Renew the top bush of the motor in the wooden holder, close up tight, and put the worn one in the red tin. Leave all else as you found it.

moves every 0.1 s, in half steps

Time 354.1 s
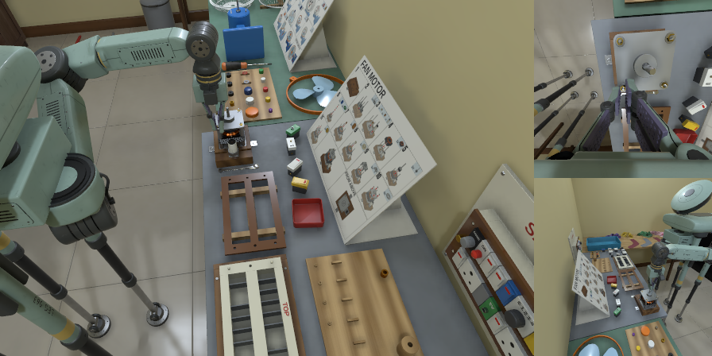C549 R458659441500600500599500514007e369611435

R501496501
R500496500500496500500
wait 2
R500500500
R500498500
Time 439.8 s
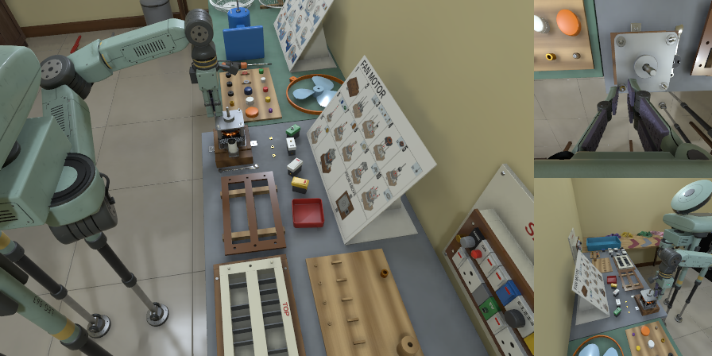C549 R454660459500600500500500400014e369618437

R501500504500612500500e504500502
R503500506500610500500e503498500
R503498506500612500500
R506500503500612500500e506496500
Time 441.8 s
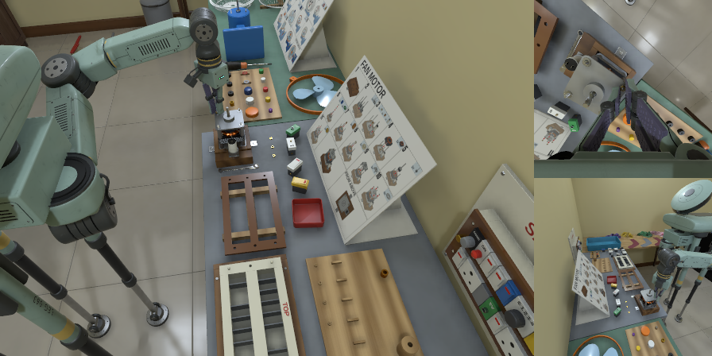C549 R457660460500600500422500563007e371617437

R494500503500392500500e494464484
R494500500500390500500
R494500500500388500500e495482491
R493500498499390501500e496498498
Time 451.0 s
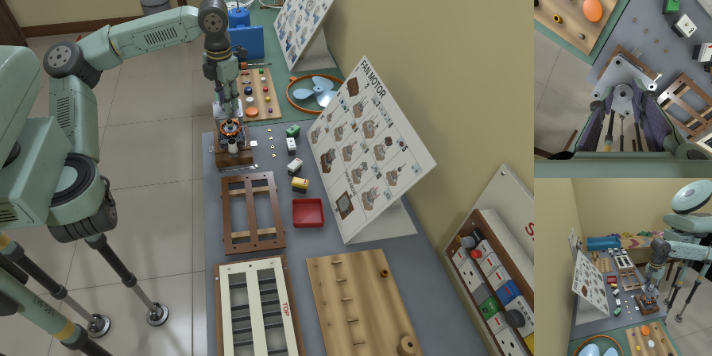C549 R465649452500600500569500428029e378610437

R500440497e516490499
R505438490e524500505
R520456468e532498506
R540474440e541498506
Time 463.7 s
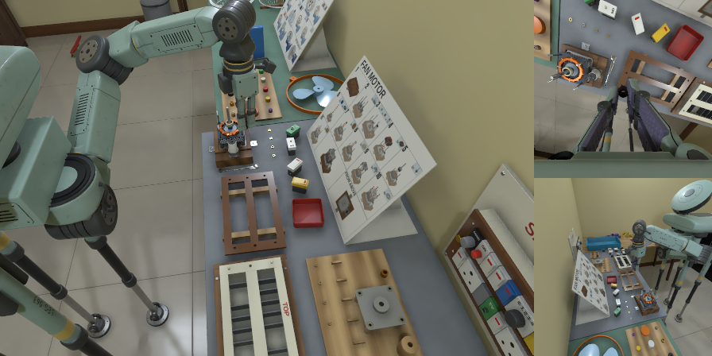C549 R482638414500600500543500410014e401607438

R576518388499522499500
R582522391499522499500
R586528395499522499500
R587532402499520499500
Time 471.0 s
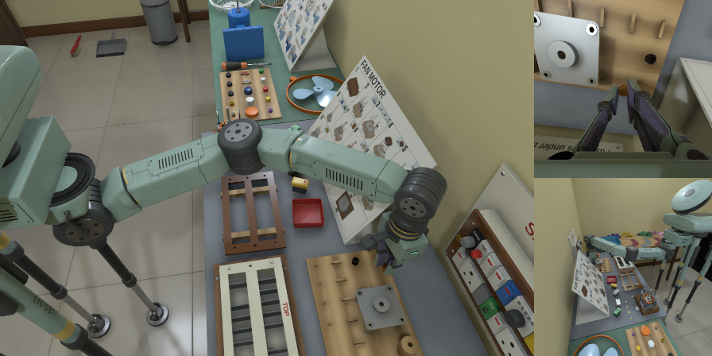C549 R559676340500600500470500595013e482629385

R466422525500454500500
R445416544500440500500
R428420557499434501500
R414428569499430501500
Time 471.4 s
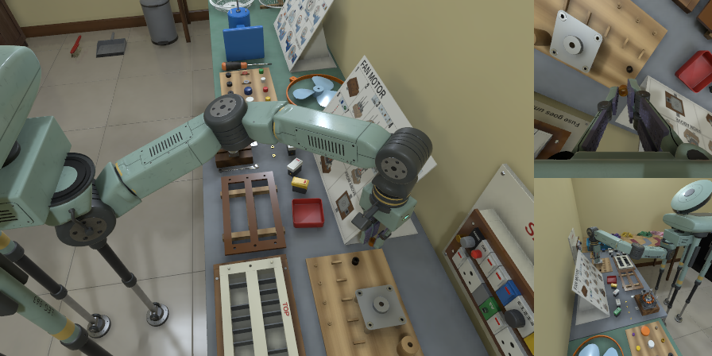C549 R548659348501600500433501575013e474619397

R411436575500430503500
R408446578498430504500
R408454578498430504500e420474575
R407458582500430503500
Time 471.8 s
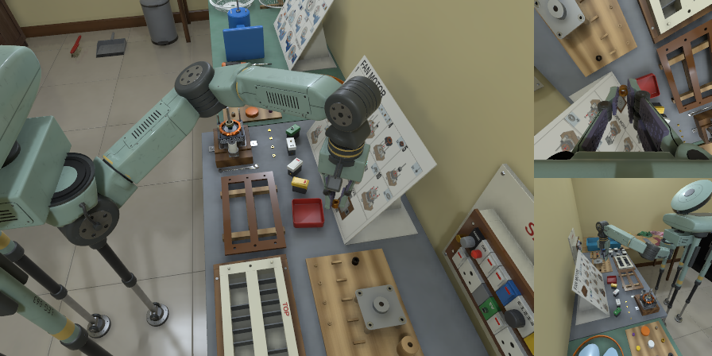C549 R529647365501600500405501531013e457611415

R405462586500428503500
R409466588500428503500
R409468590498426504500
R410472595499424501500
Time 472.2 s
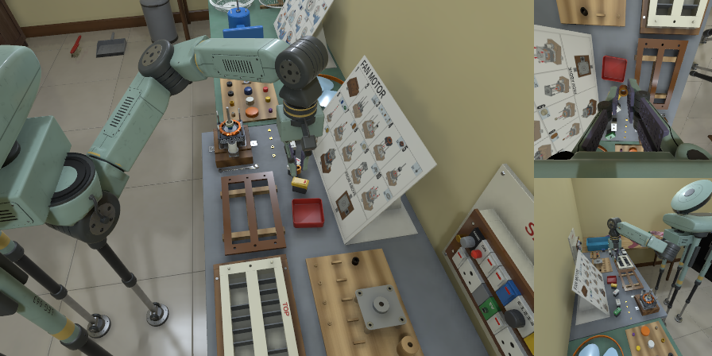C549 R509639384501600500403501477013e435606428

R413476598499424501500
R416478601500422503500e390490527
R418480604500420503500e403506524
R424484607500418503500e413518523
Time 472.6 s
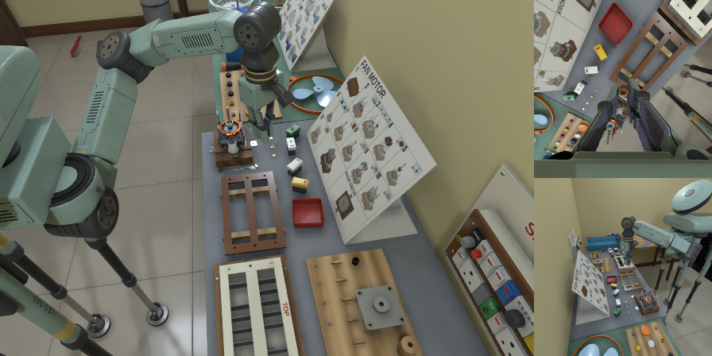C549 R491634406501600500432500427013e411604435

R429488610500414503500e418520517
R431494614501410501500e419514509
R432498616501408501500e419504500
R438506613500404500500e432506500
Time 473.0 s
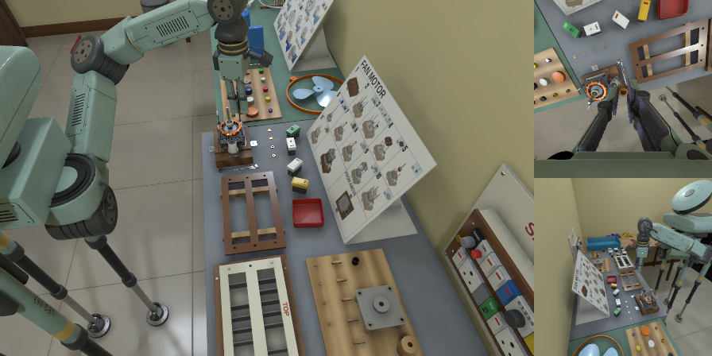C549 R476632430500600500492500400013e393607438

R444514611500400500500e441506497
R454526593501404501500
R464534570501414501500
R481536539501444501500
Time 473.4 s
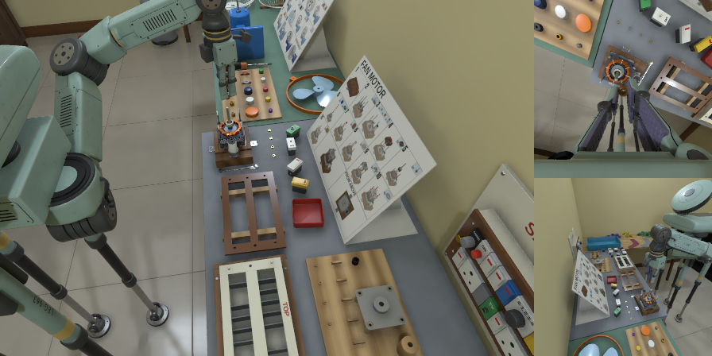C549 R466637450500600499558499419013e382608437

R494534517501470499500
R500520503501488499500
hold
hold
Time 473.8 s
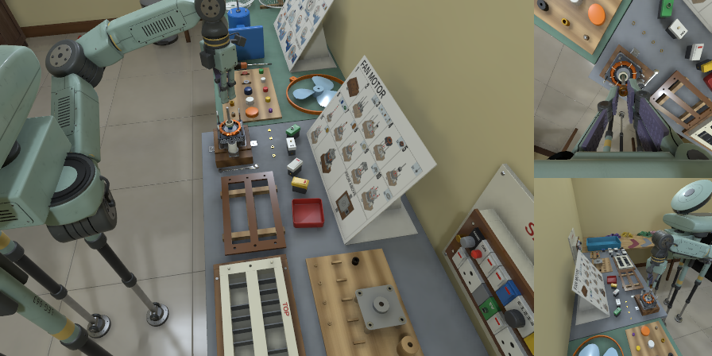C549 R465642452500600500569500428013e380609437

hold
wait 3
R500504500
R500508500
R499510499
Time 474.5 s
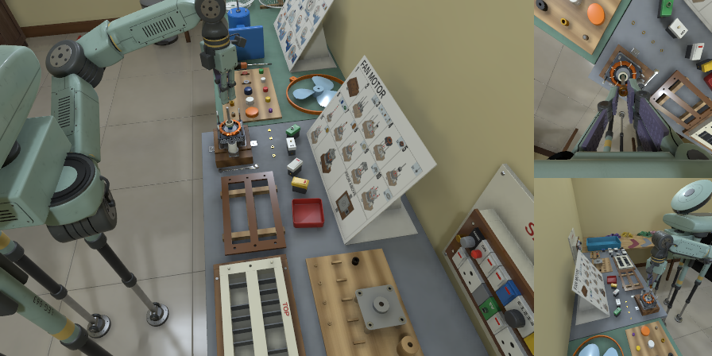C549 R465643452500600500569500428013e380609437

R499512499
R500512500
R500510503
R499510501
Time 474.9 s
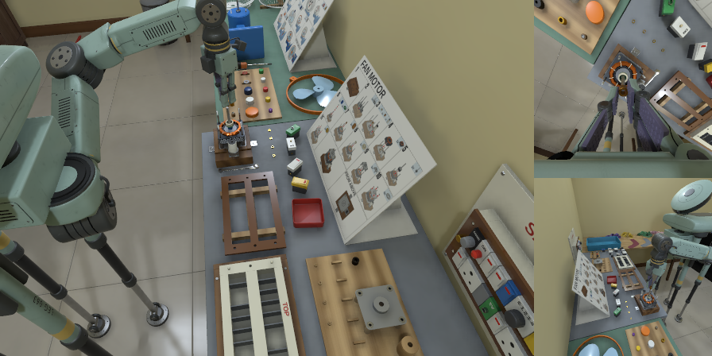C549 R465645452500600500569500428013e379610437

R500512500
R500512500
R500510500
R500510500
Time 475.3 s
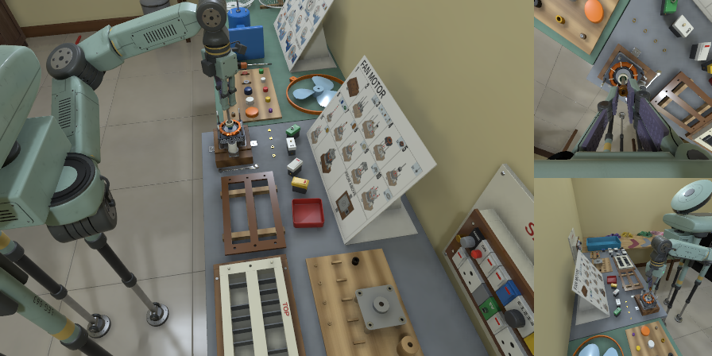C549 R465648452500600500569500428013e379611437

R500510500
R500512500
R500512500
R500510500
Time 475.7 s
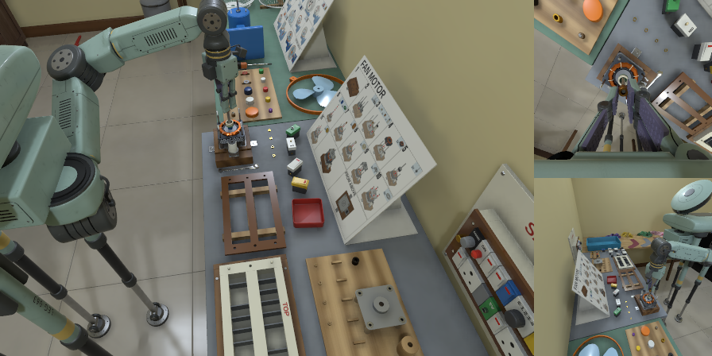C549 R465650452500600500569500428013e378613438

R500510500
R500512500
R500512500
R500510500
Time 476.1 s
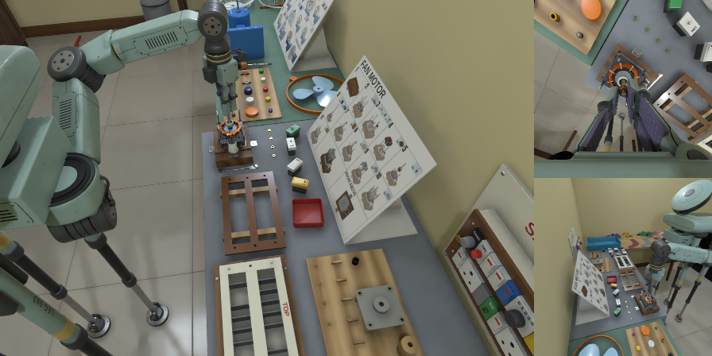C549 R465652452500600500569500428013e378614438

R500510500
R500510500
R500512500
R500512500
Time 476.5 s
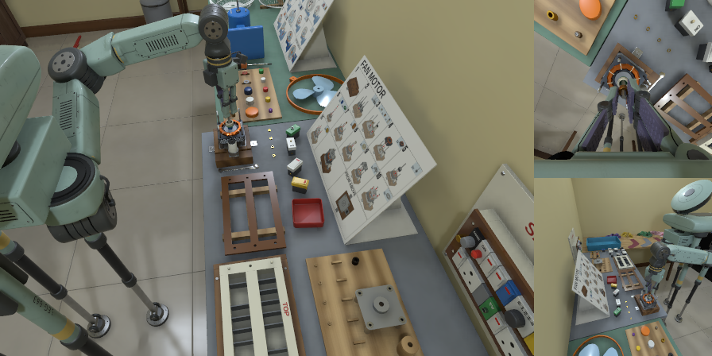C549 R465655452500600500569500428013e378615438

R500510500
R500510500
R500512500
R500512500
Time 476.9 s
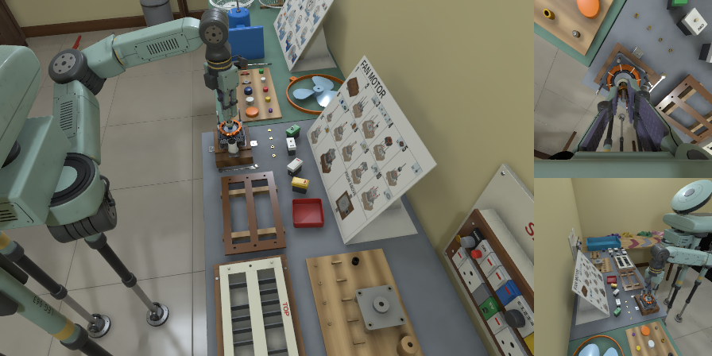C549 R465657452500600500569500428013e377616439

R500510500
R500510500
R500512500
R500510500500518500500
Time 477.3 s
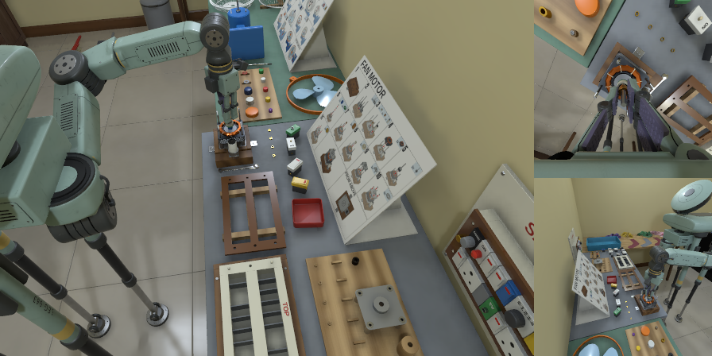C549 R465660452500600500569500428013e377617439

R500504500500552500500
R500502500500576500500e503500500
R500504500500582500500e501494499
R500502500500582500500
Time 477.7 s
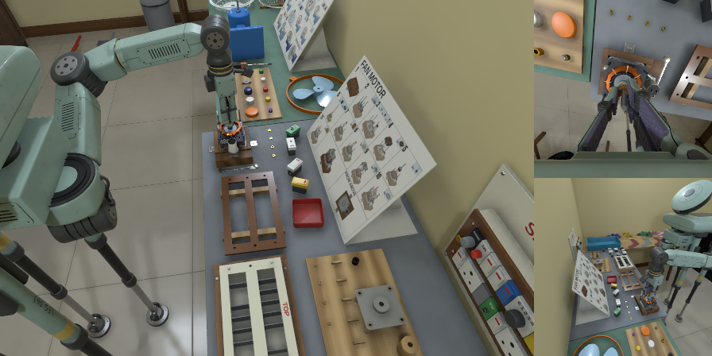C549 R465661452500600500527500404013e377618439

R501502499500584500500
R500504500500584500500e500494497
R500506500500584500500
R500504500500582500500
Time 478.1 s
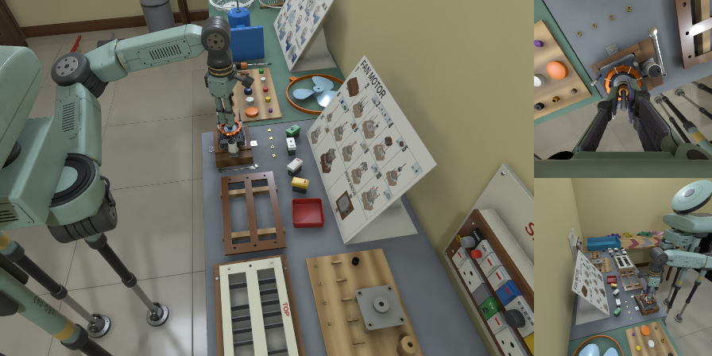C549 R465662452500600500465500406013e377619440

R503508500500582500500e503506503
R501508501500564500500e497482494
R500502500500532500500
hold
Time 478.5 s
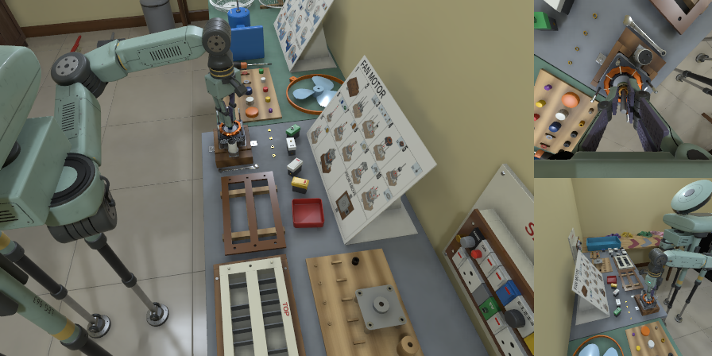C549 R465663452500600500428500431013e377618439

R500502500
hold
R500502500500500500510
hold
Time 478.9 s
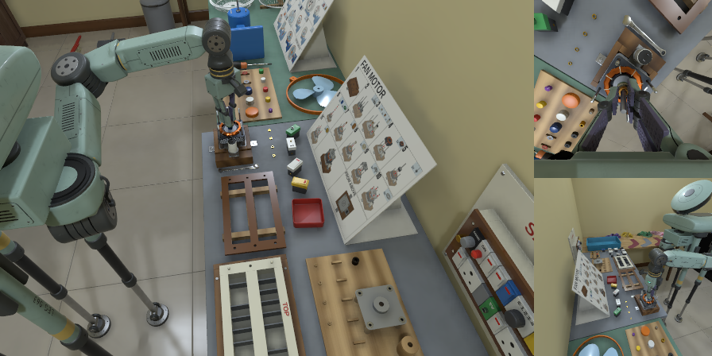C549 R465663452500600500428500431014e377618439

hold
hold
hold
hold
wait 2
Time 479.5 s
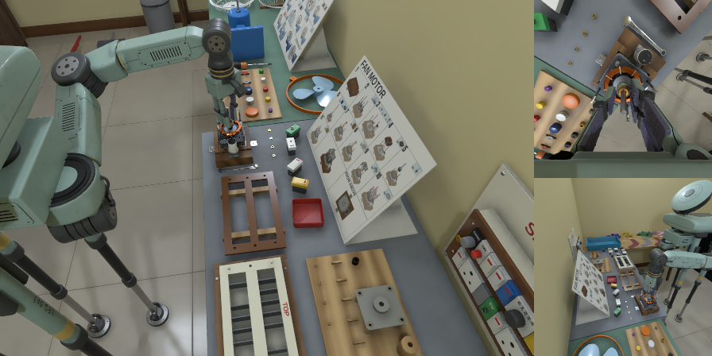C549 R465663452500600500428500431023e377619440

R500480500
R500458500
R500444500
R501438499500500500520
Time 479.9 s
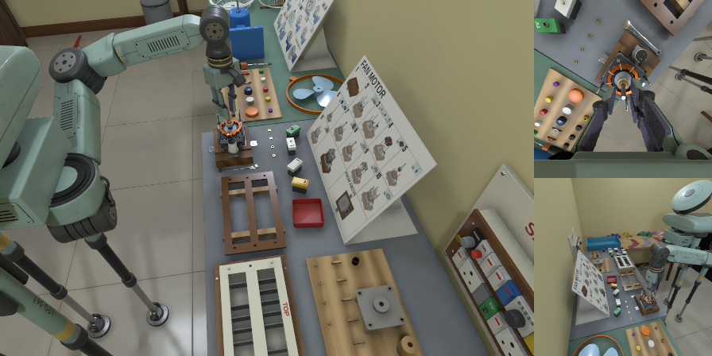C549 R465654452500600500428500431024e378615439

R505436490
R512438478
R534450451
R555462421e554484503
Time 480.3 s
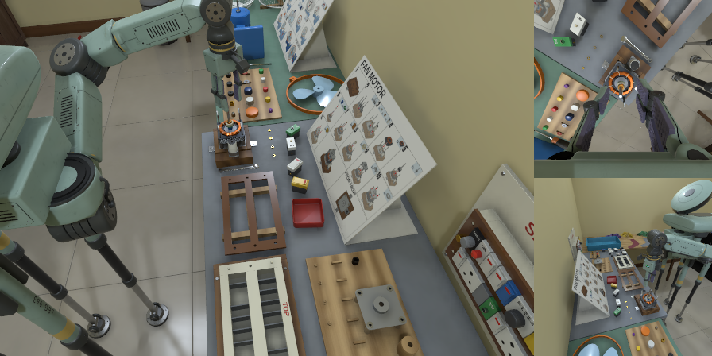C549 R470641444500600500428500431044e383608437

R566474400e569496508
R569484392e579500507
R572490392e582492498
R572494392e587492494
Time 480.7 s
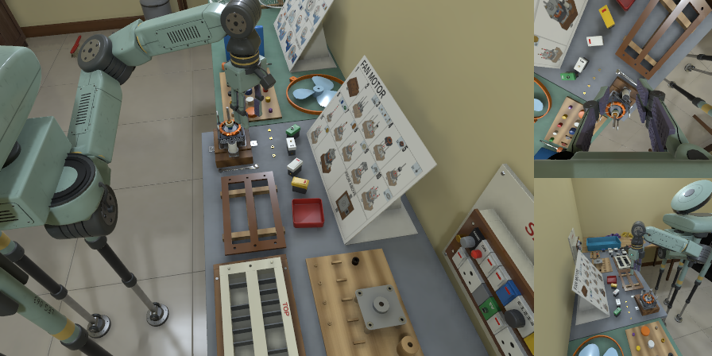C549 R483638423500600500428500431044e400607437

R572496389e590490489
R572500389
R572504392
R570506393
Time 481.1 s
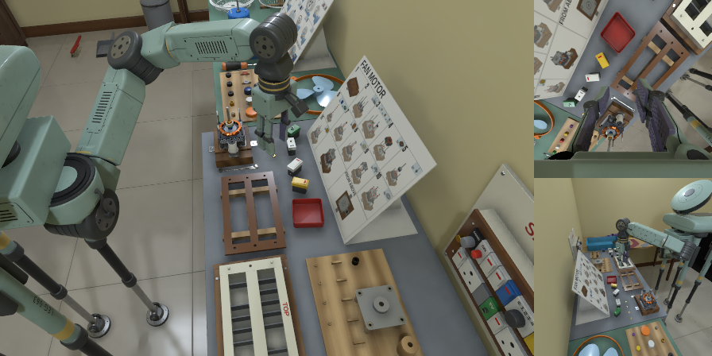C549 R501638396499600500428500431044e420603433

R573508390
R573510390
R570514393e601516454
R571516390e605524446
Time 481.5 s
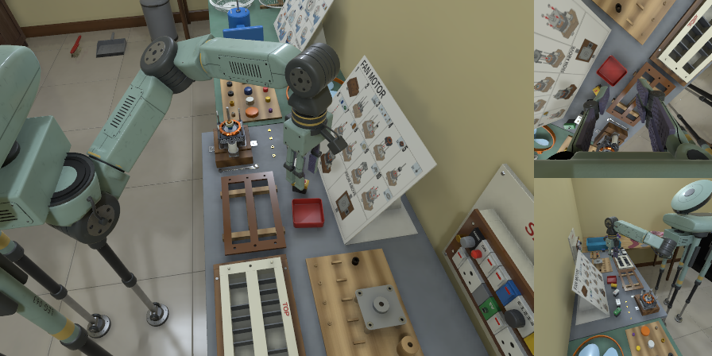C549 R516640372499600500428499431044e442602422

R573522390
R572522394
R570524396
R570530396
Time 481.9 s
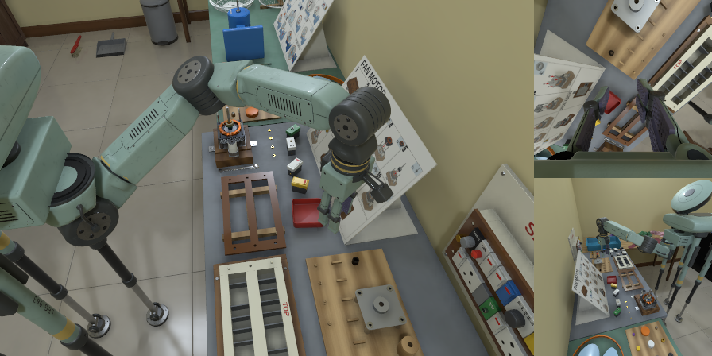C549 R532645348499600500428499431043e462604405

R570538396
R569544397
R567552404
R559560414500502497500
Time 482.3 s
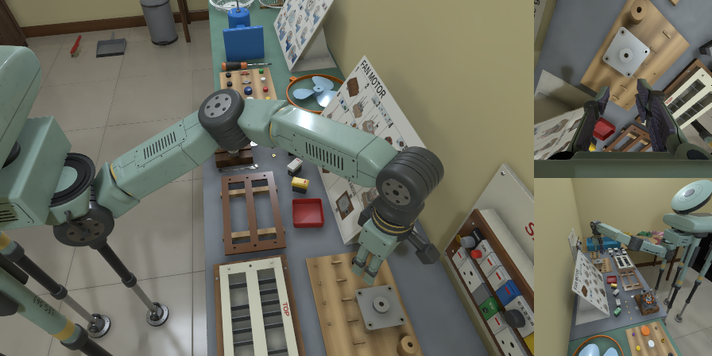C549 R546655326499600500428499431044e476610384

R546568434
R530570459
R515558484
R506540497
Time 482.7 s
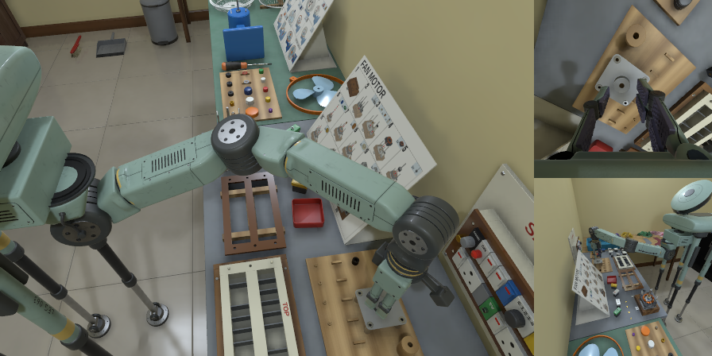C549 R551669317499600500427500432044e482618374

R503520503
hold
hold
hold
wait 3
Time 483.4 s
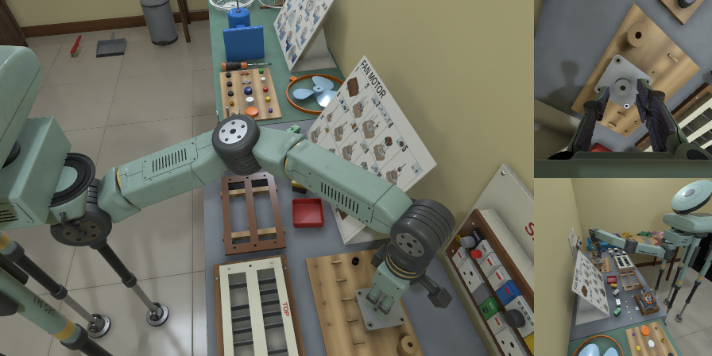C549 R551670317500600500427500432044e482619375

R501512501
R501524501
R501528501
R500524500
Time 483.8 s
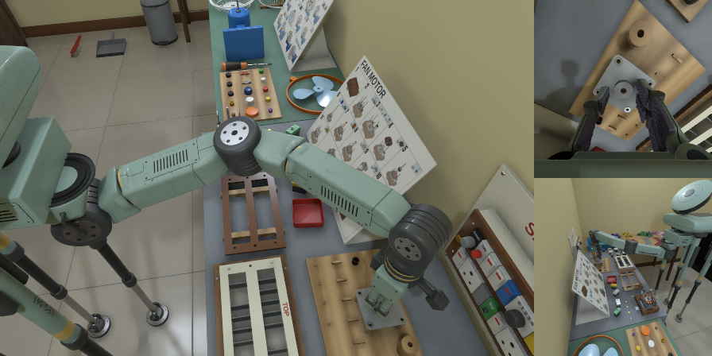C549 R552674318500600500427500432044e483621376

R500516500
hold
hold
R499498499500500500480
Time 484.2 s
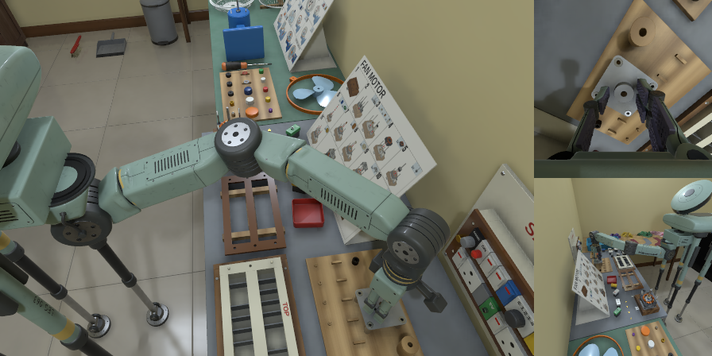C549 R552676318500600500427500432044e483622376

hold
R500500500
hold
hold
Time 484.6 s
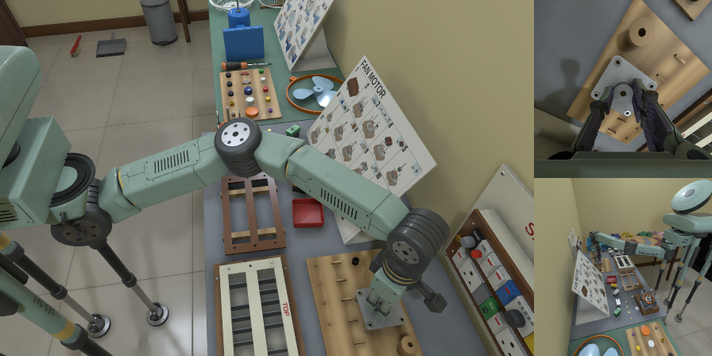C549 R552676318500600500427500432030e483622376

hold
R500500500500500500492
hold
hold
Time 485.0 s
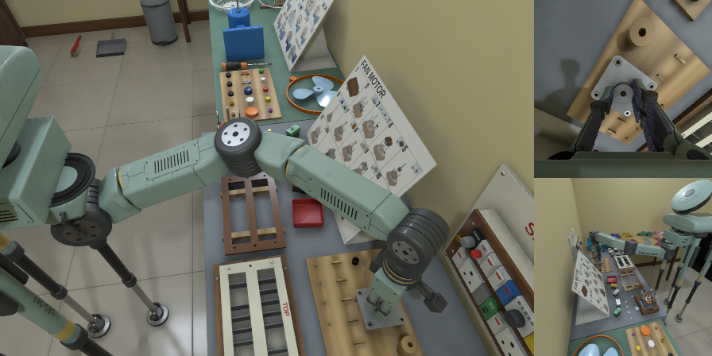C549 R552676318500600500427500431029e483622376

R500500500500500500504
hold
hold
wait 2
R500490500
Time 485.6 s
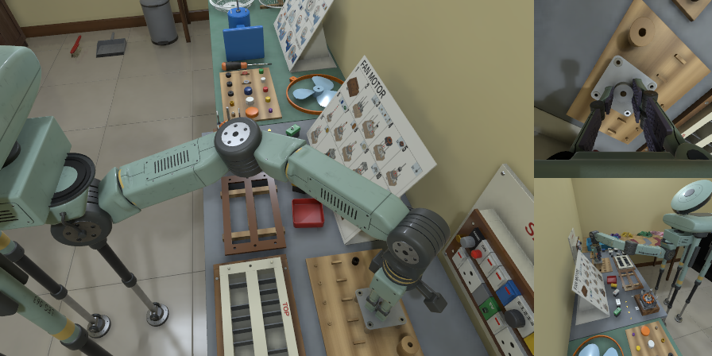C549 R552676318500600500427500431029e483622376

R500476500
R500460500
R499448501
R497434506
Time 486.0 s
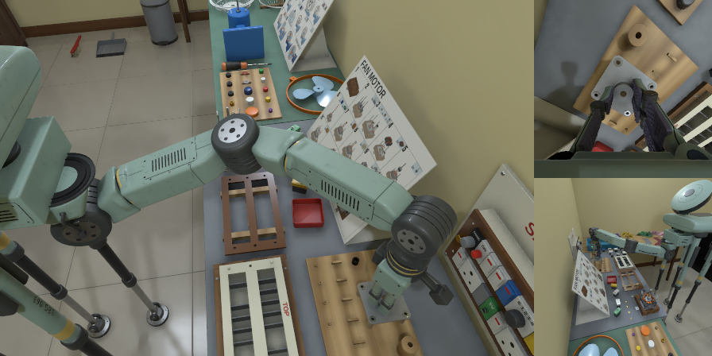C549 R551666318500600500427500432029e482618375

R491422517
R469432547
R449446578
R439460596
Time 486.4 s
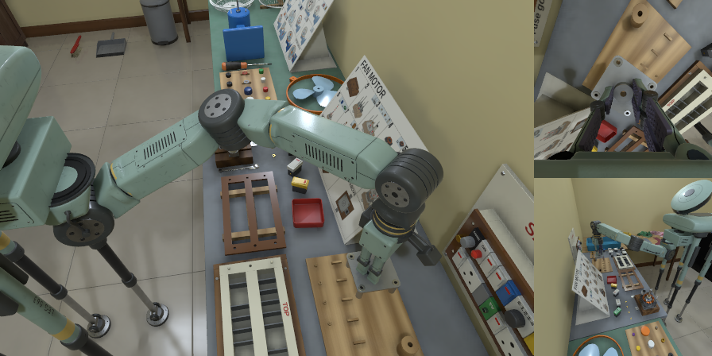C549 R544653330501600500427501432029e476610384

R434470600
R433474601
R433474604
R431472603
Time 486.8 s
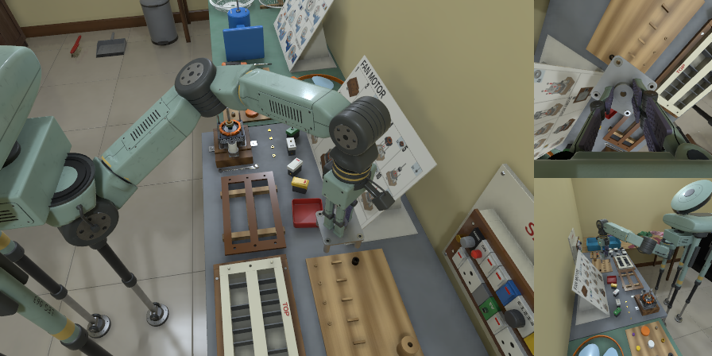C549 R530647352501600500427501431029e462606405

R431474603
R431476603
R433478604
R434480603
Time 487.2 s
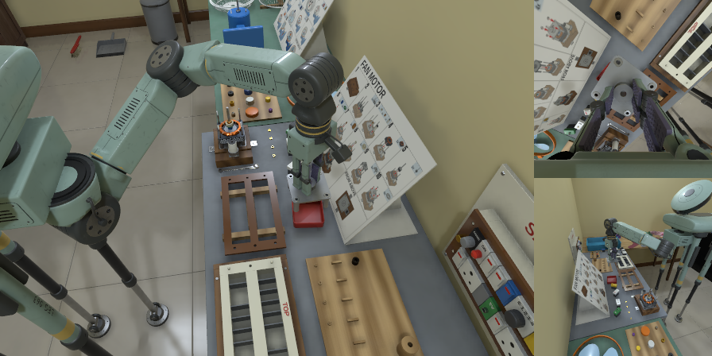C549 R515642374501600500427501432029e444604421

R433484601
R436486599
R436488599
R436490599
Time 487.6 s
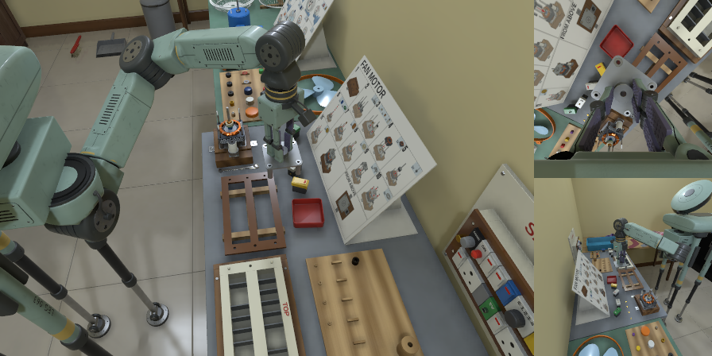C549 R501639396501600500427500431029e426606432

R437492597
R437494597
R437496597e421514520
R436498599e412494507
